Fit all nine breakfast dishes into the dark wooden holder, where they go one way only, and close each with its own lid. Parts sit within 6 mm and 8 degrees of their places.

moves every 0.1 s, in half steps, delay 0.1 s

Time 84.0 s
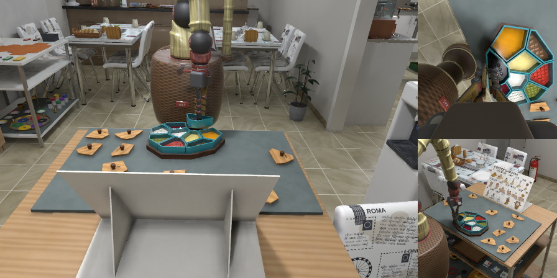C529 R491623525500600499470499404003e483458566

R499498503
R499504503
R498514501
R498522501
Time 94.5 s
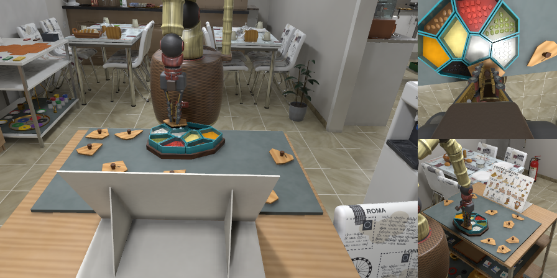C529 R467626520500600499400500507013e469460561

R499504503
R499506503
R499508503
R499506503
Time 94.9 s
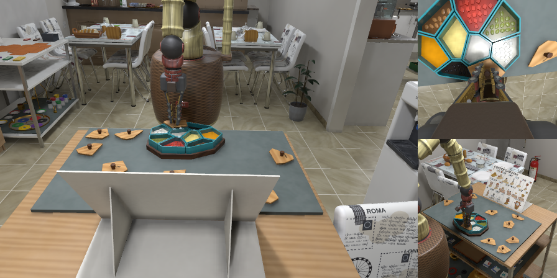C529 R467627520500600499400500507013e469461560

R498504501
R496502502
hold
hold
R499500503502500499511
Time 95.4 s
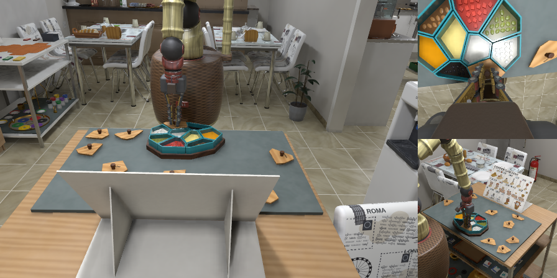C529 R467628520500600499400500507013e469462559

hold
hold
hold
hold
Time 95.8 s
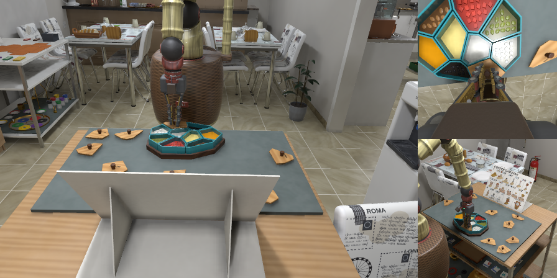C529 R467628520500600500400500507014e469462559

hold
hold
hold
R499496503
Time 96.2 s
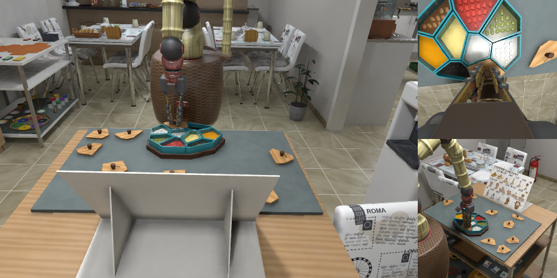C529 R467628520500600500400500507022e469462559

R499488503
R499478503
R497466503
R495466502
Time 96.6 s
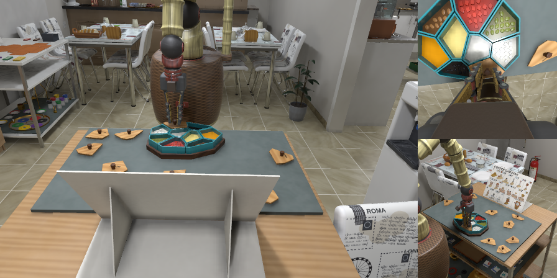C529 R467626520501600500400501507024e469461561

R487472501498498501500
R474484501
R455492498500496500500
R435498497502496499500
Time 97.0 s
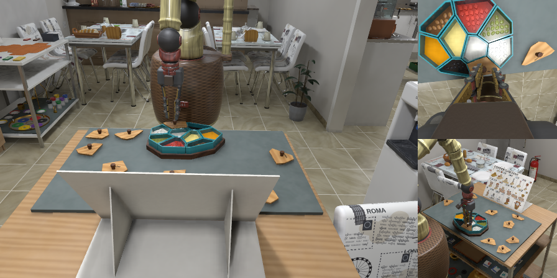C529 R463621520500600499400500506024e468457565

R420498497500494500500
R404498497500492500500
R393496496500492500500
R387498494501492502500
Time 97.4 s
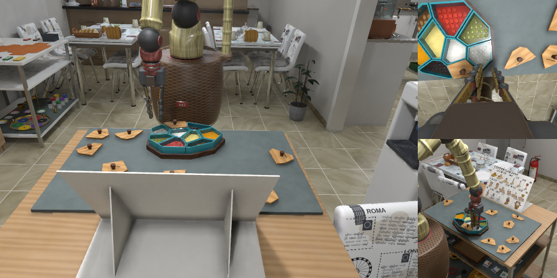C529 R445621519501600500400501501024e459458564

R385498493499492503500
R386500495499492503500
R388504496499492503500
R390510495499490503500
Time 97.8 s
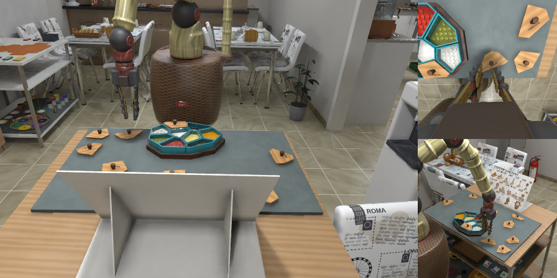C529 R424621517501600500400501496024e445461564

R394518493499492503500
R405524495501494502500
R421528496502494504500
R439528497500494504500
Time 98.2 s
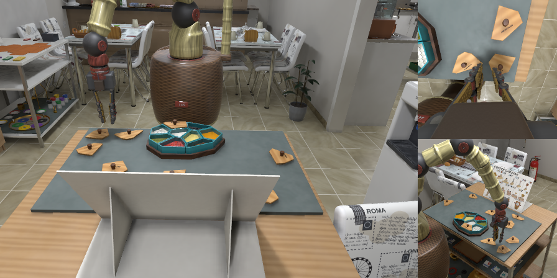C529 R400626516502600500401502490024e432467562

R460524498
R478518501499498503500
R491510500
R500504500
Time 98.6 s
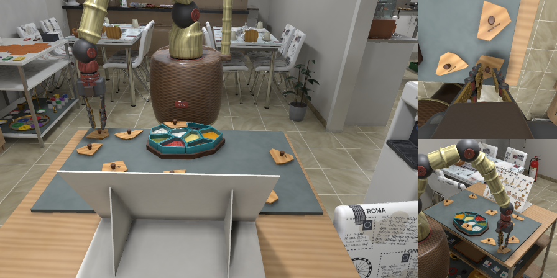C529 R392632515500600500401500487024e426473559

hold
R501498502
hold
hold
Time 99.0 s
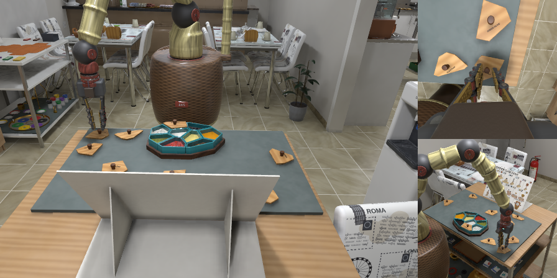C529 R391632515500600500401500487024e425474559

R503496501
hold
R507494501
hold
R505496502
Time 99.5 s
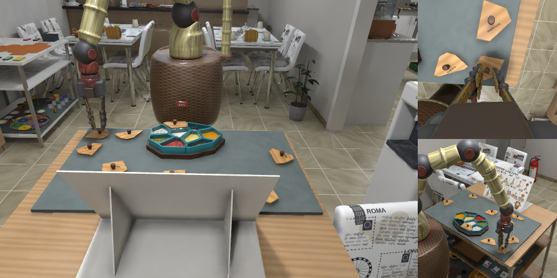C529 R392632515500600500401500487024e426474559

hold
hold
R501502502
R499508503
R499518503
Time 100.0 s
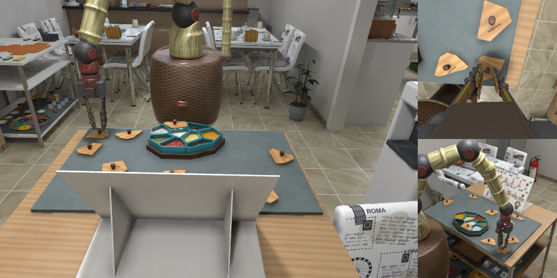C529 R392632515500600500401500487024e426474559

R501526502500500500476
R501524502
R501514502
hold
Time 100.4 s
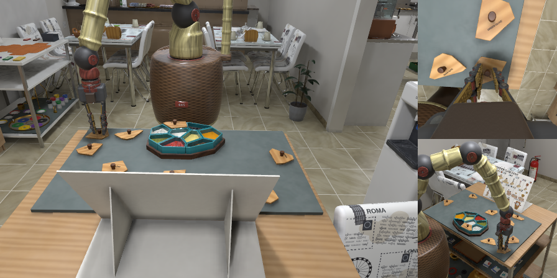C529 R392638515500600500401500487024e424478557

hold
R503500503
hold
hold
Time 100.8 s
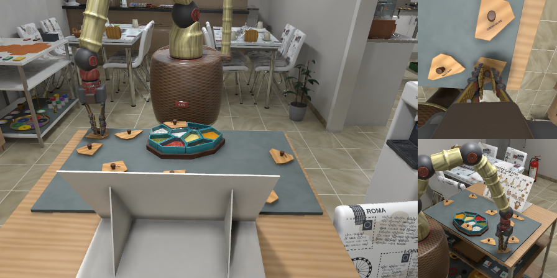C529 R391638515500600500401500487014e424478556

hold
hold
R503490501
R505480502
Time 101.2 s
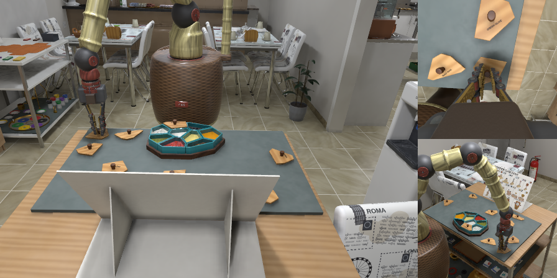C529 R391638515500600500401500487013e423478556

R513460501500498500500
R526444499500496500500
R543436498500494500500
R560442497500492500500
